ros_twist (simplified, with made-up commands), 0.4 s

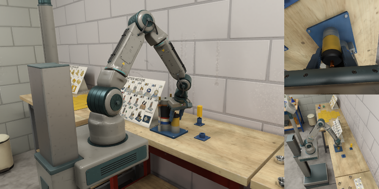R 505 17 90, 10 33 -94, -96 28 0, 46. Base. Camera -403 -743 500, 65 73 -22, 74 -67 -3

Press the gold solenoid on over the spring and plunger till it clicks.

twist: {linear: {x: -0.001, y: 0.001, z: -0.020}, angular: {x: 0.00, y: 0.00, z: 0.00}}
gripper: {position: 0.035}
cmd_vel: {linear: {x: 0.000, y: 0.000}, angular: {z: 0.000}}
